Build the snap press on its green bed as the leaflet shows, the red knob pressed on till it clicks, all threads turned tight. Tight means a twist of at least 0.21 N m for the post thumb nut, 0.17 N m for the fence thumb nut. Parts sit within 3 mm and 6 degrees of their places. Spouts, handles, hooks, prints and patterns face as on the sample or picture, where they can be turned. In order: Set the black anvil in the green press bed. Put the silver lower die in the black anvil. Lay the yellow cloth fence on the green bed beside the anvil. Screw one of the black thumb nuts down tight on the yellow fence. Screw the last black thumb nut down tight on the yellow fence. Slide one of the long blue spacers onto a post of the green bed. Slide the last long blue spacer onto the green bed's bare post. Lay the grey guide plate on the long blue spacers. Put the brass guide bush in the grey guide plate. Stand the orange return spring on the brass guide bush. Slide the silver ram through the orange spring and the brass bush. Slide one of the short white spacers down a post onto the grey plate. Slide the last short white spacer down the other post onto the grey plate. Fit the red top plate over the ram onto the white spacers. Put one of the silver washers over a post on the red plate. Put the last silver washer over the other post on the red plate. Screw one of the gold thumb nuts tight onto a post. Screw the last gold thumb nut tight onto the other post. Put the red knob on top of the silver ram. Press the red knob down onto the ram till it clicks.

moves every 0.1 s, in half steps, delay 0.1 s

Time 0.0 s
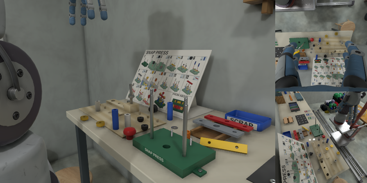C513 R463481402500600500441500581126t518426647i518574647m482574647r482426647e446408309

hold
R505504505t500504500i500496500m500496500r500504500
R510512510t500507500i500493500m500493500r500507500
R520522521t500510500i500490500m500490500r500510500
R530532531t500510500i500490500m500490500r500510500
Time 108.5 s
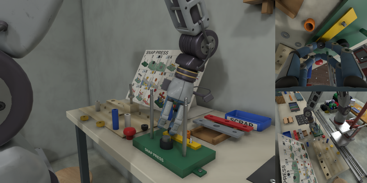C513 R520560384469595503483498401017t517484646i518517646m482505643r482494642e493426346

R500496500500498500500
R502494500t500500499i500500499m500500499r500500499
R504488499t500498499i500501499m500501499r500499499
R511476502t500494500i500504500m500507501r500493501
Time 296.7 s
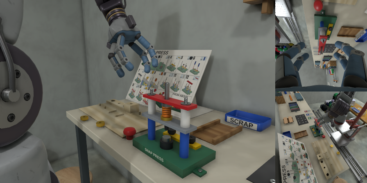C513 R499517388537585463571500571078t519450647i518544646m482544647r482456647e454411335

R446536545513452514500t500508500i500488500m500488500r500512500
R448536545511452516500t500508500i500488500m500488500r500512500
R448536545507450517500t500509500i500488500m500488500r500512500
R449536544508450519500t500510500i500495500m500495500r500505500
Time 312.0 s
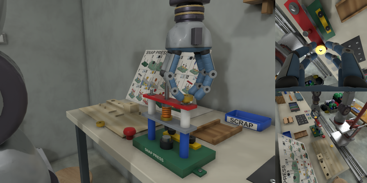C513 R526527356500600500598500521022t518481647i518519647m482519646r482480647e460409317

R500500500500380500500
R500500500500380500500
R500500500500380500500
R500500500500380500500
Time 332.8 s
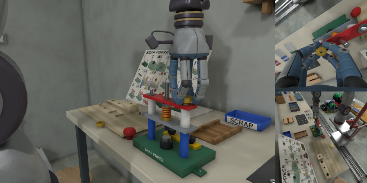C513 R526530356500600500496500600002t519492645i518510646m482510646r482490646e462409318

R500498500500626500500
R502498500500626500500
R502498500500626500500
R500498500500626500500
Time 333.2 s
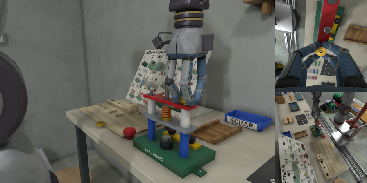C513 R526530356500600500574500567002t519492645i518509646m482510646r482490646e462409318

R500498500500626500500
R500498500500626500500
R500498500500626500500
R500498500500622500500
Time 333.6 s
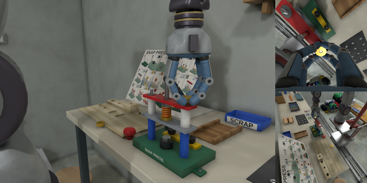C513 R526531356500600500599500487000t519494644i518508645m482510646r482490646e462409318

R500498500500608500500
R500496500502590500500
R498496500502580500500
R498498500500576500500
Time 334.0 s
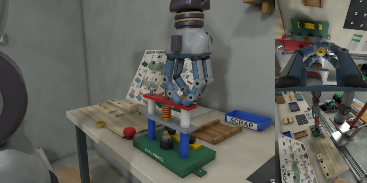C513 R526531356500600500564500423000t519495644i518508645m482510646r482490646e462409318

R500498502500570500500
R500496502500562500500
R500496500500558500500t499508495i500483491m500484491r500516491
R500496500500556500500t499510495i500481490m500482490r500518490
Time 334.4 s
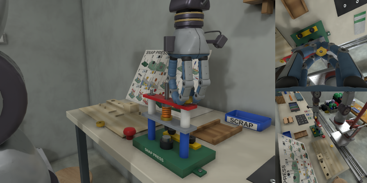C513 R526531356500600500520500402000t519495644i518507645m482507645r482493645e462409318

R500496500500556500500
R500496500500558500500
R500496500500558500500
R500496500500558500500t499512494i500481490m500481490r500519490
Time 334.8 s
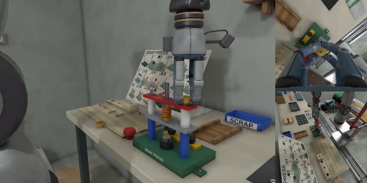C513 R526531356500600500481500402000t519494645i518506645m482507645r482493645e462409318

R500496502500558500500
R500496502500558500500
R500496502500558500500
R500496500500554500500
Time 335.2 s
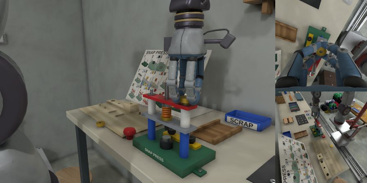C513 R526531356500600500445500417000t520495644i518505645m482507645r482494645e462409318

R500496500500536500500
hold
hold
R500500500500500500500
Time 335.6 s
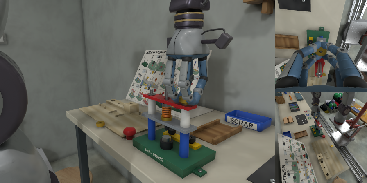C513 R526531356500600500426500433000t520495644i518504644m482507645r482496644e462409318

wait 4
R500498500t499511495
Rt499504497i500492495m500489494r500508495
Rt499493501i500506500m500503500r500494500
Rt499486502i500515502m500512502r500485502
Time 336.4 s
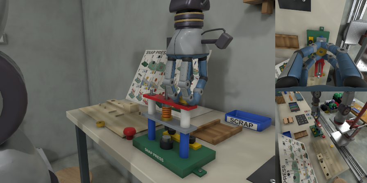C513 R526531356500600500427500432000t520494645i518504644m482507645r482495644e462409318

Rt499486502i500517502m500513502r500484502
R500498500t499488502i500516503m500513502r500485503
Rt499496501i500511502m500506501
R500492500t500499500i500504500r500497500
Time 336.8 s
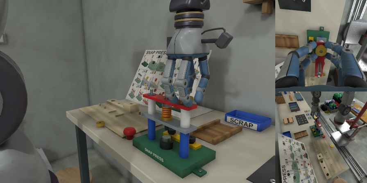C513 R526531356500600500426500433024t519479647i518519646m482519647r482480646e462409318

R500478500t500497500i500503500m500504500r500497500
R496456503500496500500t500493500i500505500m500507500r500494500
R493434505500488500500t500493500m500507500r500494500
R485426515500474500500i500504500
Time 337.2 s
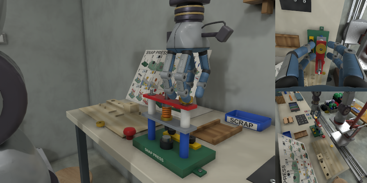C513 R526526356500600500427500432034t518475647i518525647m482525647r482475647e459409317

R475432527500458502500
R466452537500446502500
R463472542502438502500
R463492542502434502500
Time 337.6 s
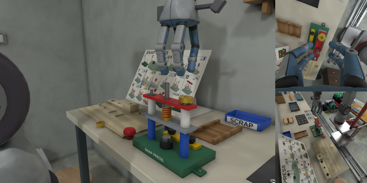C513 R521513361499600500446500416042t518471647i518529647m482529647r482471647e452408313

R466502537501434504500
R470510532501434504500
R473512530500436502500
R475514529500436502500
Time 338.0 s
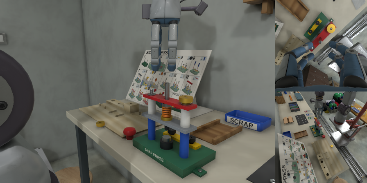C513 R515513369498600500490500401042t518471647i518529647m482529647r482471647e451408313

R475514529500434502500
R475516529500434502500
R475516527500434502500
R475516527498434502500
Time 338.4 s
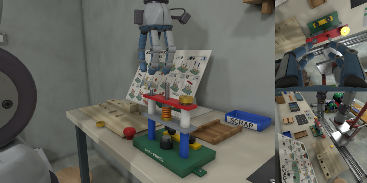C513 R509515374497600499535500406042t518471647i518529647m482529647r482471647e453408315

R475514527498434502500
R475516529498436502500
R475516529498436502500
R473516528498434502500
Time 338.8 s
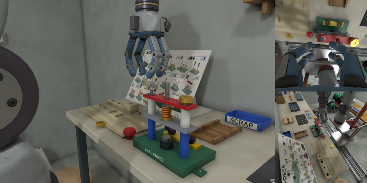C513 R504519380497600496573499431042t518471647i518529647m482529647r482471647e454408319

R473514528500434502500
R475516527498434502500
R475514529498436500500
R475516529498436500500
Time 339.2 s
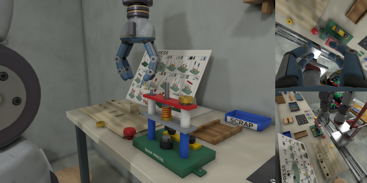C513 R499522385498600493596500471042t518471647i518529647m482529647r482471647e455409323

R473514528500434500500
R475516527498434500500
R473514528498434500500
R475516529498436500500
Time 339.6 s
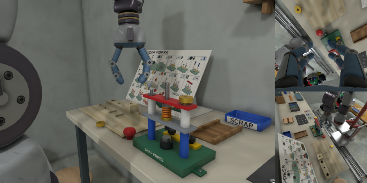C513 R494525391502600492599500516042t518471647i518529647m482529647r482471647e456410327

R475516527500436500500
R475516529500434500500
R473514528500434500500
R473514528498434498500
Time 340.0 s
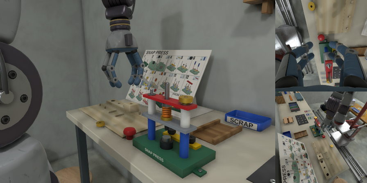C513 R489528397506600492581500558042t518471647i518529647m482529647r482471647e455410331

R475516527498434498500
R475516527500434498500
R475516527500436498500
R473516528500436498500
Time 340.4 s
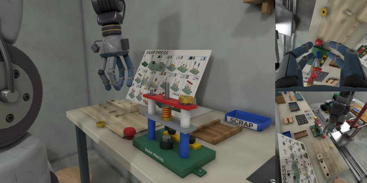C513 R484531402509599494552500586042t518471647i518529647m482529647r482471647e454411334

R475518527500436500500
R475518527500434500500
R473522530500434498500
R470528532502434498500
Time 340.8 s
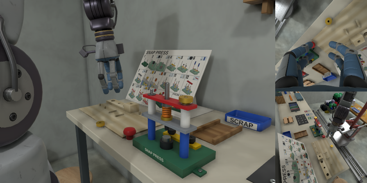C513 R478535408512599499503500600042t518471647i518529647m482529647r482471647e453412338

R468534533502436498500
R466548535500438500500
R465566539500444500500
R470578534502458500500
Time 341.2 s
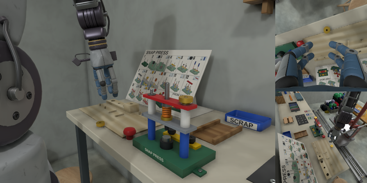C513 R473540414513599505464500593042t518471647i518529647m482529647r482471647e452414344

R480578522502476500500
R490564510
R495544505
R498524502
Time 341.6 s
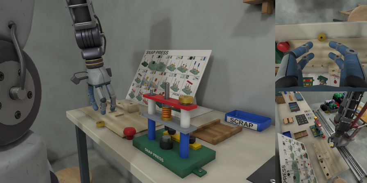C513 R468557420511599508441500581042t518471647i518529647m482529647r482471647e453420357

hold
hold
hold
hold
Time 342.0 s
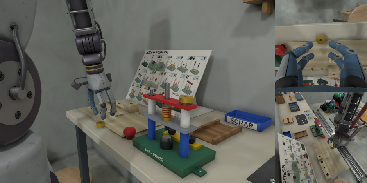C513 R467560420511599508442500581042t518471647i518529647m482529647r482471647e453421360

hold
R500510500
R500522500
R502534500
R502538500
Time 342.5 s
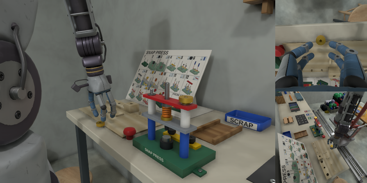C513 R467562421511599508442500581042t518471647i518529647m482529647r482471647e453422361

R500530500
R500520500
R500508500
hold
